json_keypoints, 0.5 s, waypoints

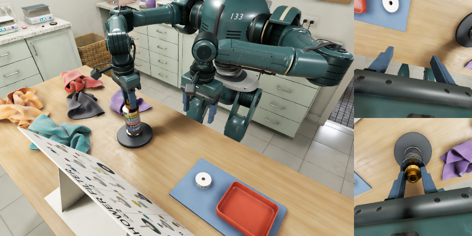R 542 -91 165, -2 1 -100, -22 -98 0, 32. L 469 144 191, 1 -1 -100, 0 -100 1, 80. Base. Camera 918 413 610, -60 -47 -65, -62 78 1
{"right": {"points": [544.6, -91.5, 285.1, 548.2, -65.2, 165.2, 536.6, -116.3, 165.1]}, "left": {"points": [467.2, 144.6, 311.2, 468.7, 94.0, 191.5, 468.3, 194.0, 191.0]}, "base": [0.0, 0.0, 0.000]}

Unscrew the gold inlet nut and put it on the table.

{"right": {"points": [544.7, -93.0, 285.2, 528.8, -76.4, 165.5, 558.5, -106.9, 164.9]}, "left": {"points": [467.2, 144.0, 311.4, 468.7, 93.5, 191.7, 468.3, 193.5, 191.2]}, "base": [-0.2, 0.1, 0.000]}
